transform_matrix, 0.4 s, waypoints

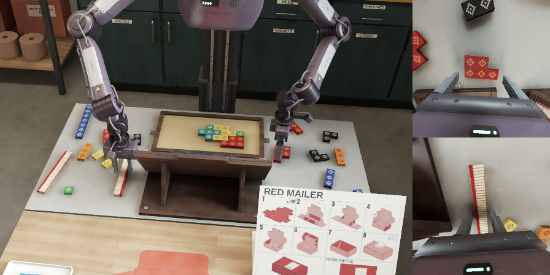R 415 -310 18, 1 0 -100, 0 -100 0, 41. L 250 252 34, 0 0 -100, 99 -12 0, 102. Base. Camera 1594 49 1204, -76 -4 -65, -8 100 2
right matrix: 1.000 0.002 0.009 0.415 0.002 -1.000 0.001 -0.310 0.009 -0.001 -1.000 0.018; gripper: 0.041
left matrix: 0.125 0.992 -0.003 0.250 0.992 -0.125 0.002 0.252 0.002 -0.004 -1.000 0.034; gripper: 0.102
base: 0.000 0.000 0.000

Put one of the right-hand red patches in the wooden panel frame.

right matrix: 1.000 0.003 0.009 0.415 0.003 -1.000 0.001 -0.309 0.009 -0.001 -1.000 0.005
left matrix: 0.125 0.992 -0.004 0.251 0.992 -0.125 0.002 0.252 0.002 -0.004 -1.000 0.034
